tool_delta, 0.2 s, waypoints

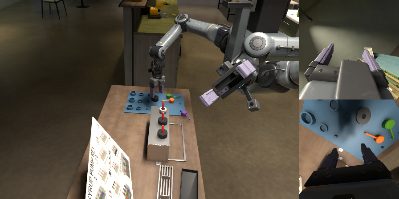R 72 842 1432, 1 100 0, 73 0 69, 71. L 168 259 476, -52 -22 -82, -58 80 16, 94. Base. Camera 1748, 2 53 85, 100 -3 0

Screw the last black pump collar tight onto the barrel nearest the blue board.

R527523520500501481500 L500499500 B500500500
